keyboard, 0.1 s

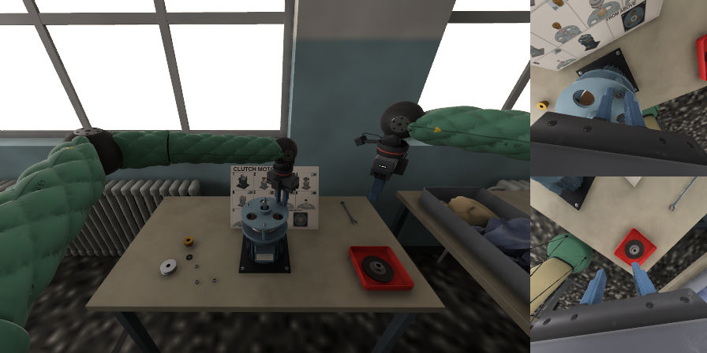R 325 337 479, 0 100 0, 64 0 77, 46. L 61 468 604, 0 100 0, 77 0 -64, 20. Base. Head 0 30. Camera 709, 0 51 86, 100 0 0

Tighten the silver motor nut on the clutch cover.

L> q10 z7
